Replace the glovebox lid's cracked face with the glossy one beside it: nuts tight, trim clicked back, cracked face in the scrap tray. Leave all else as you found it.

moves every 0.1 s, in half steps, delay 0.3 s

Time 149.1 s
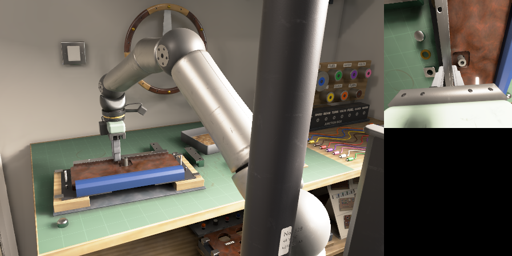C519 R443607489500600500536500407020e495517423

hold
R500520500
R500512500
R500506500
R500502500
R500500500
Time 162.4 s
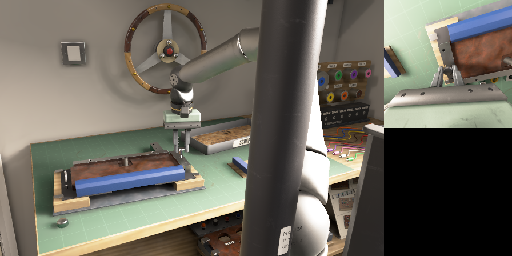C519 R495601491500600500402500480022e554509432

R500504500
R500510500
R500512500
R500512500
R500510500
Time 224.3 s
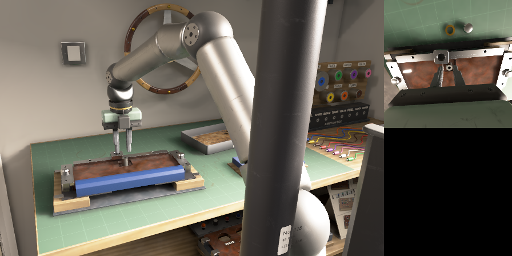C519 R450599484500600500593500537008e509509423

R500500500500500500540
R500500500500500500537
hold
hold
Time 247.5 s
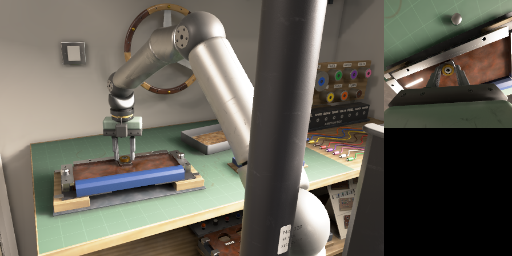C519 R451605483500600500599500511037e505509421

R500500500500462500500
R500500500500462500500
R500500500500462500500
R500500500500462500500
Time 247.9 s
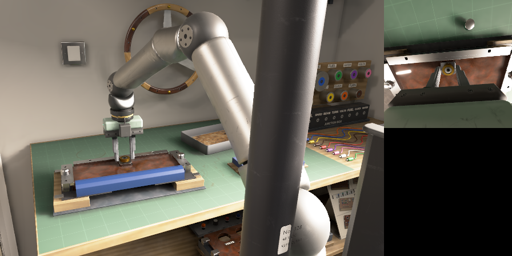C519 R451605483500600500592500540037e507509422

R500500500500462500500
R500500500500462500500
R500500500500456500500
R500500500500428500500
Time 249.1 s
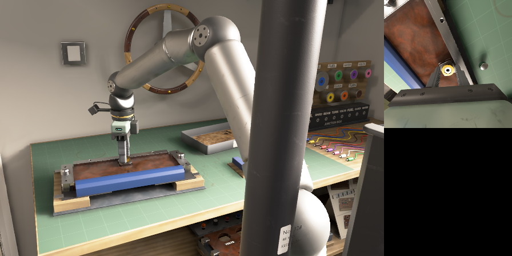C519 R451605483500600500497500600037e514511428

R500500500500406500500
R502500502500420500500
R500500500500446500500
R498500500500458500500
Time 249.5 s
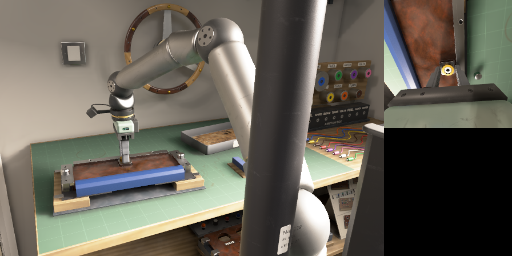C519 R451605483500600500457500591037e517512431

R500500500500462500500
R500500500500462500500
R500500500502456500500
R500500500500428500500
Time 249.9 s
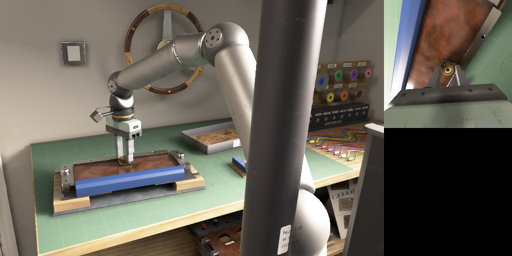C519 R451605483500600500420500560037e519514434

R502500500500408500463
R500500500500436500500
hold
hold
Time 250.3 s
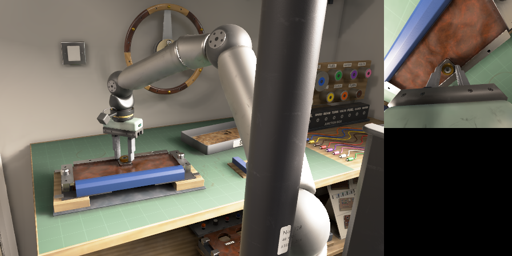C519 R451605483500600500403500523037e522515436

R500500500
R500500500500502500500
R500500500500512500500
R500500500500552500500
R500500500500594500500
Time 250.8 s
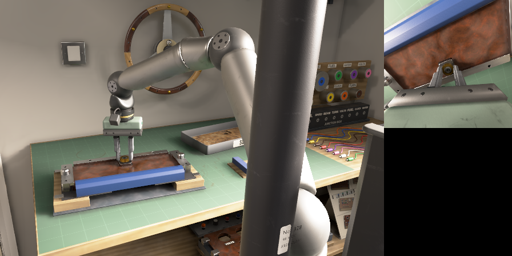C519 R451605483500600500400500495027e523517437

R500500500500614500500
R498500500500616500500
R498500500500616500500
R498500500500612500500
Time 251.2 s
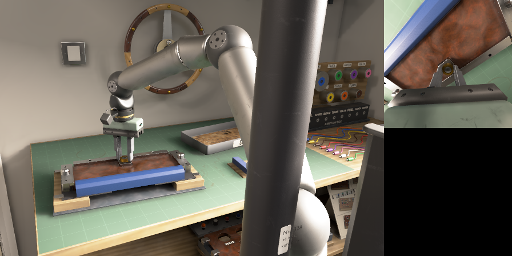C519 R451605483500600500406500533027e521515435

R498500500500586500500e488494489
R498500500500554500500
R498500502500540500500
R498500502500538500500
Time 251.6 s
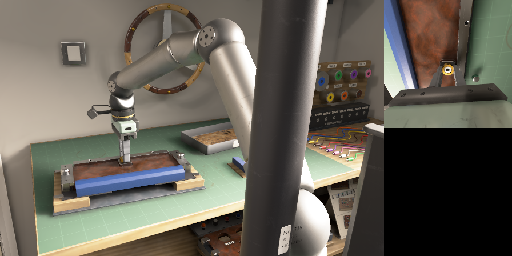C519 R451605483500600500465500594027e516512430

R498500502500538500500
R498500502500544500500
R498500502500572500500
R498500502500602500500
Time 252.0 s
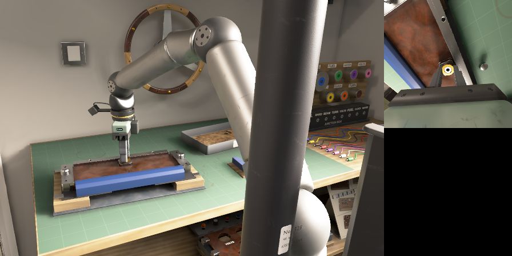C519 R451605483500600500501500600027e514511429

R498500502500614500500
R498500502502612500500
R498500502502584500500
R500500502500554500500
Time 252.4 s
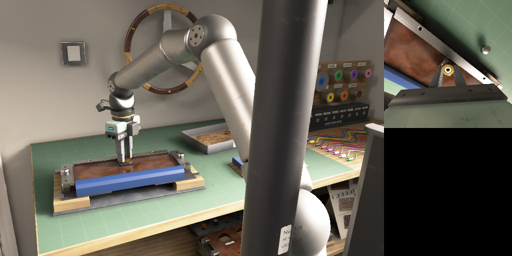C519 R451605483500600500553500585027e511510426

R500500502500542500500
R500500502500538500500
R500500502502538500500
R500500502502544500500
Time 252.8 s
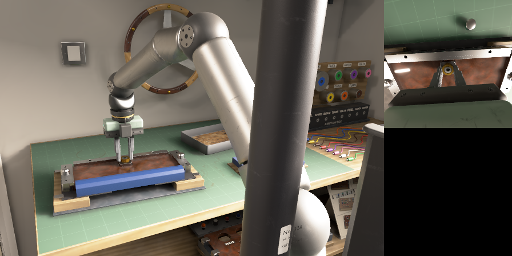C519 R451605483500600500594500535027e507509422

R500500502500572500500
R500500502500596500500
R500500502500580500500
R500500502500554500500
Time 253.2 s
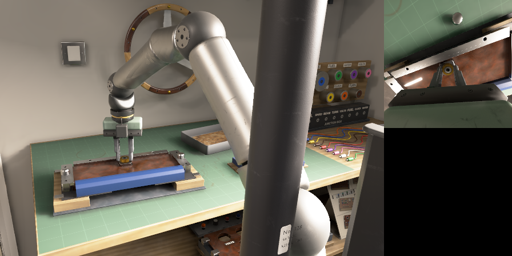C519 R451605483500600500600500504027e505509421

R500500502500542500500
R500500502500538500500
R500500502500538500500
R500500502500544500500
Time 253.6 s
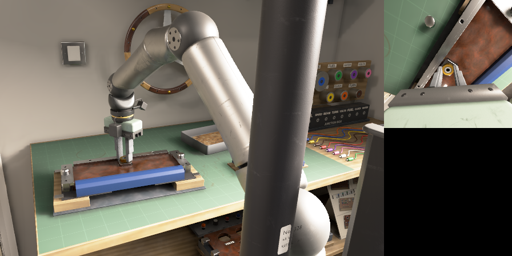C519 R451605483500600500586500449027e501509418

R500500502500572500500
R502500502500596500500
R502500502500582500500
R502500502500554500500
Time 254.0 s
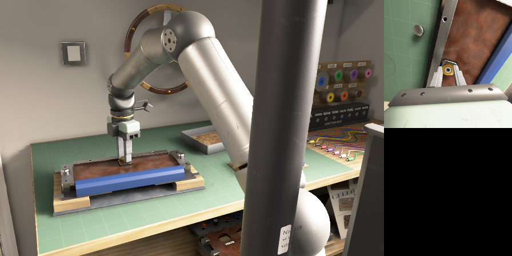C519 R451605483500600500566500424027e499509416

R502500502500540500500
R500500500500538500500
R500500500500540500500
R502500500500536500500
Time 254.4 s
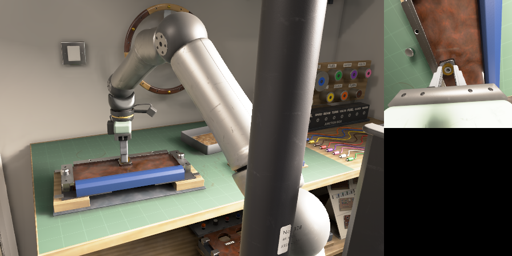C519 R451605483500600500513500401027e496510414

R502500500500522500500
hold
hold
R500500500500498500510
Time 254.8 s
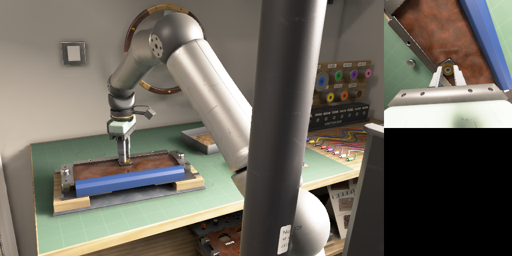C519 R451605483500600500484500401027e494510412

R500500500500488500500
R500500500500446500500
R500500500500404500500
R500500500500386500500
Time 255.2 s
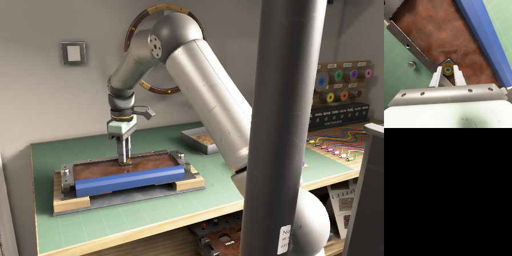C519 R451605483500600500481500402035e494510412

R500500500500384500500e530496523
R500500500500384500500
R500498500500382500500
R500498500500382500500
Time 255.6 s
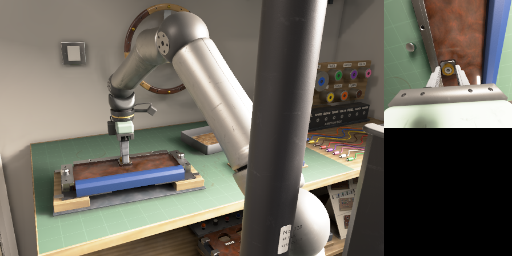C519 R451605483500600500541500409037e497509415

R500500500500384500500
R500500500500384500500
R500500500500382500500
R500500500500382500500
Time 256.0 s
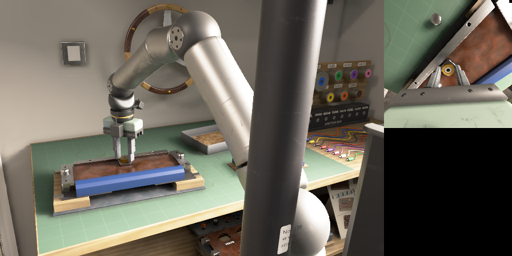C519 R451605483500600500597500475037e503509420

R500502500500384500500
R500502500500384500500
R500500500500382500500
R500500500500382500500
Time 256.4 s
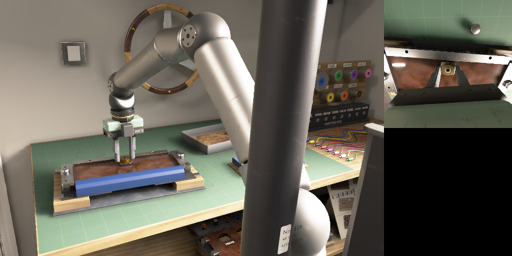C519 R451605483500600500580500561037e508510424

R500500500500384500500
R500500500500384500500e529512525
R500500500502382500500
R502500500500384500500
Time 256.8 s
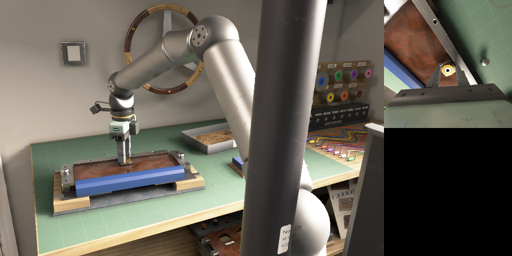C519 R451605483500600500502500600037e513511428

R500500500500384500500
R500500502500382500500
R500500500500390500463
R500502500500436500500
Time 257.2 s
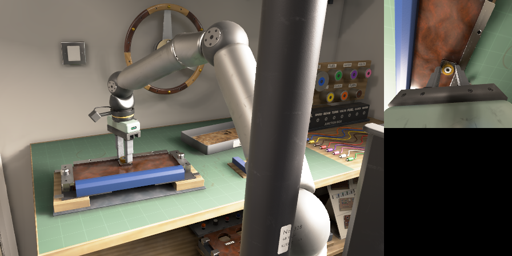C519 R451605483500600500423500564037e519514434

R500500500500490500500
R500500498500548500500
R500500500500594500500
R500500500500614500500
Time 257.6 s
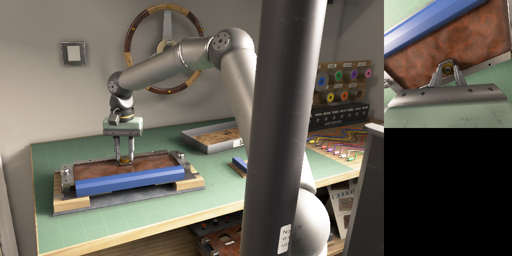C519 R451605484500600500400500497028e523517438

R498500500500618500500
R498500500500618500500
R498500500500618500500
R498500500500618500500
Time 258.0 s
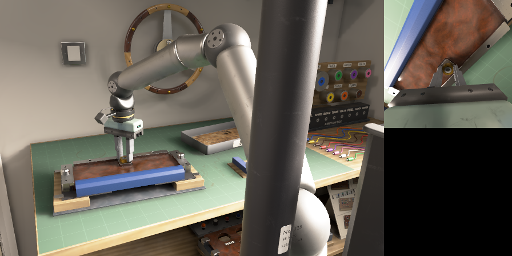C519 R451605483500600500415500553027e520514434

R498500500500616500500e481492483
R498500502500618500500
R498500502500618500500
R498500502500618500500
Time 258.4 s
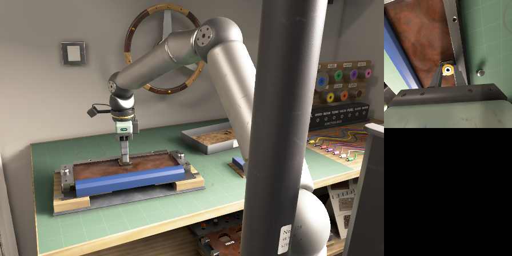C519 R451605483500600500489500599027e514511429

R498500502500618500500
R498500502500616500500
R500500502500616500500
R500500502500618500500
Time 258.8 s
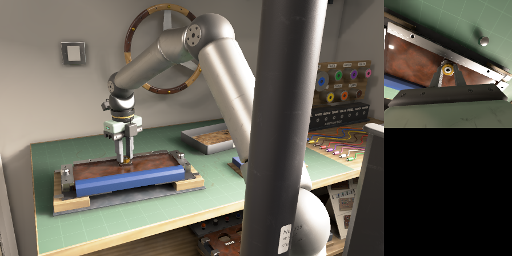C519 R451605483500600500571500571027e509510425

R500500502500618500500
R500500502500618500500
R500500502500618500500
R500500502500618500500
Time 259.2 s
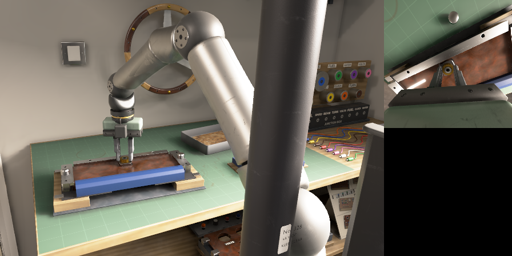C519 R451605483500600500599500489027e504509420

R500500502500616500500
R502500502500616500500
R502500502500610498500
R502500500500570498500
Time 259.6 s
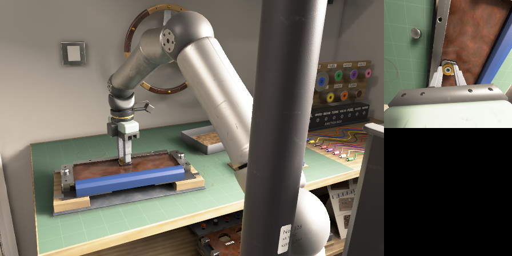C519 R451605483500600500553500415027e498509416

R500500500500470502500
R500500500
hold
hold
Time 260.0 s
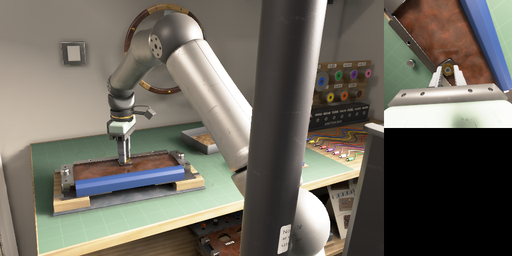C519 R451605483500600500485500401028e494510412

hold
R500500500502526498500
R500500500502550500500
R500500500500540500500
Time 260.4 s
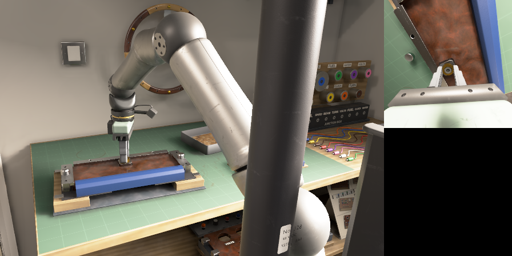C519 R451605483499600499505499400027e495510414

R500500500500520500500
R500500500500508500500
hold
R500500500500504500510
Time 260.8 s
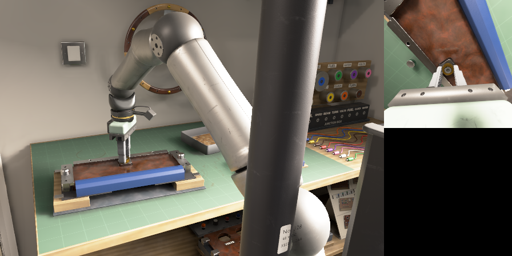C519 R451605483499600500484500401028e494510412

R500500500500504500509
hold
hold
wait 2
R500498500
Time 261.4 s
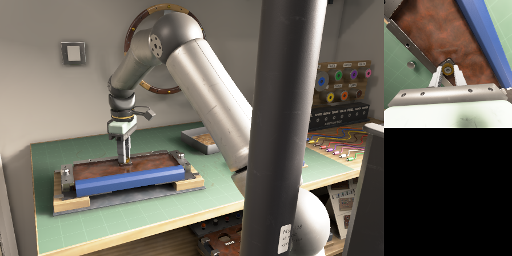C519 R451605483499600500482500402036e494510412

R501486506
R502474517
R510476547
R517488580
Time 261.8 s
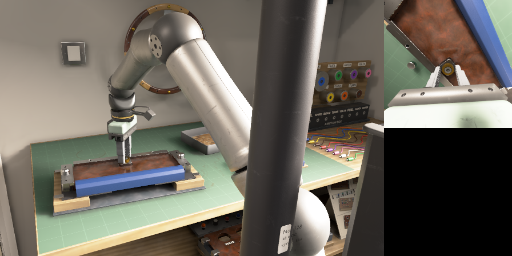C519 R451605483499600500481500402037e494510412

R519506597
R519522597500500498500
R515538579
R510546556
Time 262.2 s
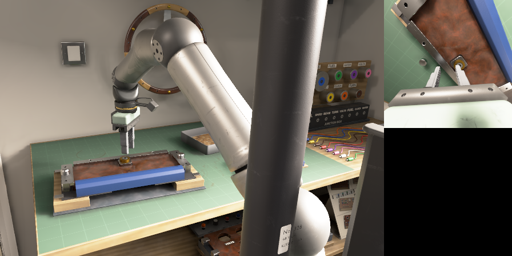C519 R453601494499600500480500402037e494514418

R506538530
R504528511
R502514502
hold
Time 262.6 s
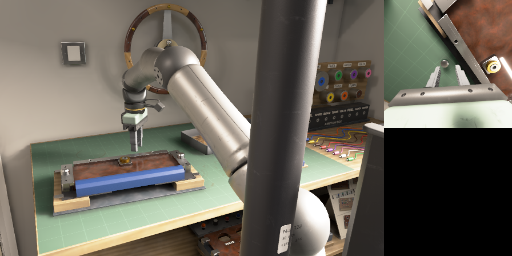C519 R456608511500600500480500402037e493528431

hold
hold
R500510500
R500520498
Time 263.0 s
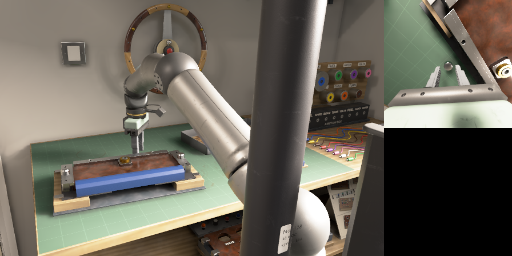C519 R457612512500600500480500402037e493530433

R500524498
R500524500
R500518500
R500512500
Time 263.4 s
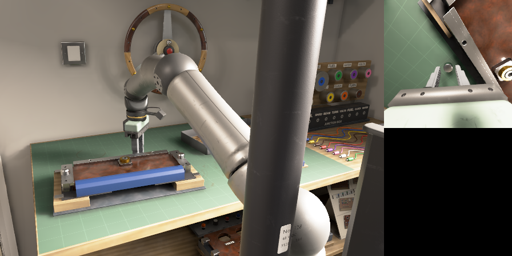C519 R457614512500600500480500402037e493530433

hold
hold
R500498500500500500463
hold
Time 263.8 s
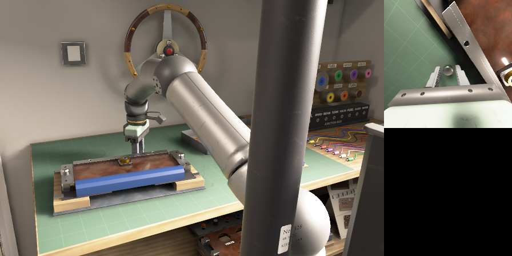C519 R457618512500600500480500402037e492532434

R500500500
hold
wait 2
R500484500500480500500
R499466496500456500500
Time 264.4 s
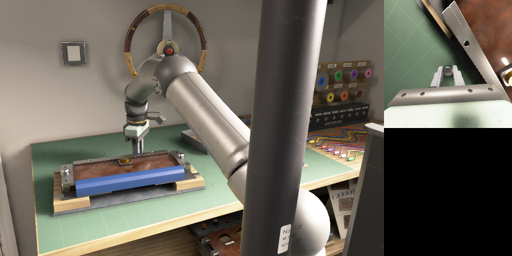C519 R457618512500600500481500402023e492532434

R497444485500436500500
R493430470500422500500
R490428446498418500500
R486442425498418498500
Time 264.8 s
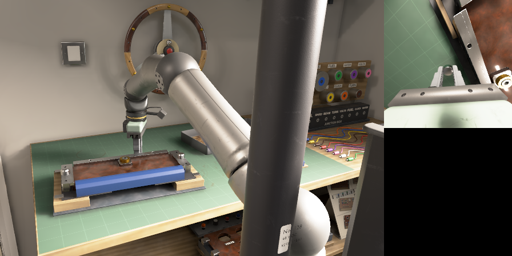C519 R457613511500600500503500400023e494530433

R483462414500418498500
R481478412500418500500
R486494427498426500500
R489506448498438500500
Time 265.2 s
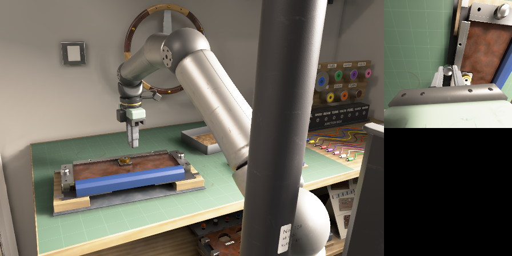C519 R454599498500600501561500421023e498517425

R494512472498464500500
R498514489500488500500
hold
R498502498
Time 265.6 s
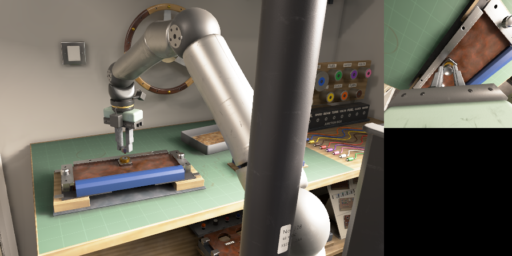C519 R451598484500600500592500462023e502508417

hold
R500500500
hold
hold
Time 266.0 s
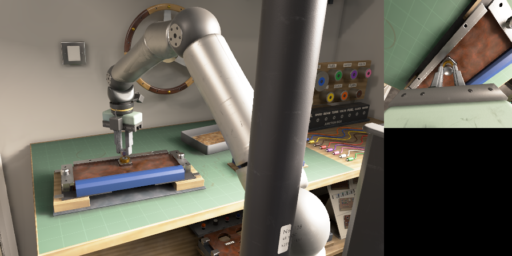C519 R451600483500600500593500464023e502507417

R502502500
R502506500
R500510500
R500512500
R500510500
R500506500
